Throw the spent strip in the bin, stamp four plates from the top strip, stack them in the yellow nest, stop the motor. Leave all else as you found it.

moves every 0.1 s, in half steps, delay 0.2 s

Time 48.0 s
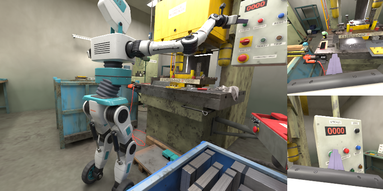C509 R674399474598490519521526406000e563455427 L470464636560550563572500431000e356446595

R501500501
R485500486
R462502475500498500500
R436512480497494503500
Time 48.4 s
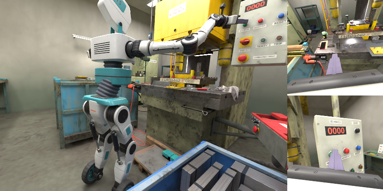C509 R674399474598490519521525406000e563455427 L470463636560550563572500431000e356446595

R422524497493490504500
R427540533490484507500
R438554566487478509500
R445560582485478511500
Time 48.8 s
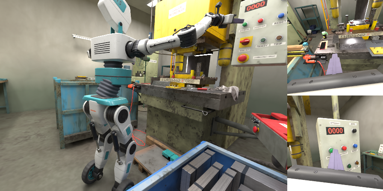C509 R662402471597491523524523406000e552448411 L470463636560550563572500431000e356446595

R445558582484478509500
R445556579484476509500
R443554578485476508500
R443554581487478509500
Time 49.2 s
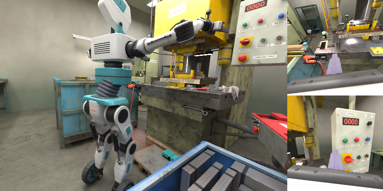C509 R649413487593500538537516409000e547445406 L470464636560550563573500431000e356446595

R443556581485478511500
R443556578484478509500
R444554575485478508500
R443556578485478508500
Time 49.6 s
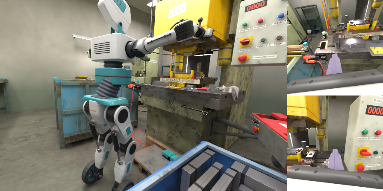C509 R637425504585511552552509415000e547445406 L470464636560550563573500431000e356446595

R442556579485476508500
R441556578485476511500
R442554576487478509500
R442556576485478508500
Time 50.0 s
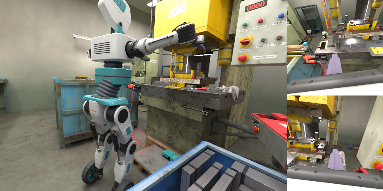C509 R624438521574522564565503424000e551447410 L470464636560550563573500431000e356446595

R444556575485478508500
R442554573485478508500
R441554575485478508500
R441554575485478508500e530536567
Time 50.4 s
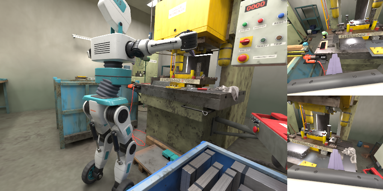C509 R612450537561534572576500435000e558453419 L470464636560550563573500431000e356446595

R441556575487478509500e525532566
R441554575487478509500e522532569
R441556572484478509500e519534575
R442552571485480508500e514528573
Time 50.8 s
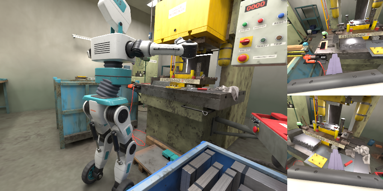C509 R599462554546545577586499449000e565461433 L470463636560550563573500431000e356446595

R447550567488480508500
R458540552490484507500
R470528535493490504500
R483514518496494501500
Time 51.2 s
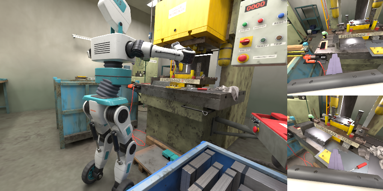C509 R586473569531556577593499463000e568467449 L470464636560550563573500431000e356446595

R494504505
hold
hold
hold
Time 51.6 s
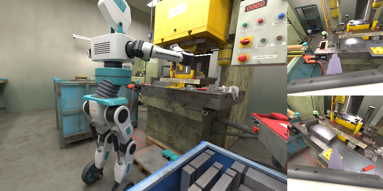C509 R582477574526559576595500468000e568469455 L470464636560550563573500431000e356446595

hold
hold
B501500498
B506500487
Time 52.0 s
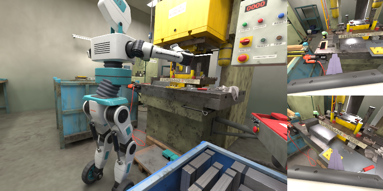C509 R582477574526559576595500468000e568469455 L470464636560550563572500431000e356446595

B514500470
R504502499 L506502500 B522499456
B524499452
B521499459
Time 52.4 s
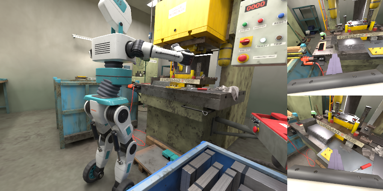C509 R587477570529559575593499464000e569469451 L477463637562550560570500428000e362446600

B512500475
B503500495
R496498501 L494498500 B499500513
B499500527
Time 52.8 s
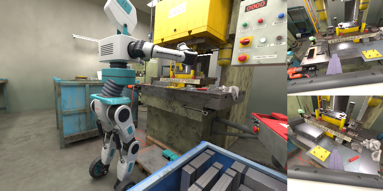C509 R603477558538559571589500453000e569469442 L502464638569550552561500420000e382446615

R500500506 L497500503 B500500538
B500500548
B500500558
L497500500 B500500566
